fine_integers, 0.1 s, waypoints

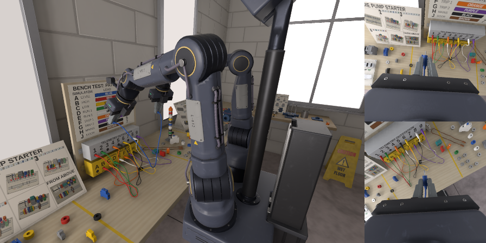R 475 -84 434, 35 -18 -92, -44 -90 1, 11. L 522 160 436, 61 -1 -79, -1 -100 1, 11. Base. Camera -77 628 679, 47 -82 -32, -86 -50 4
47529,-8441,43411,29100,-6648,5994,1098,52194,15999,43580,29656,-54,10161,1076,0,0,0

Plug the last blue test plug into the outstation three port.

49293,-6735,43402,29802,-3526,7055,0,51973,17411,43688,29312,-81,11281,0,18,0,0
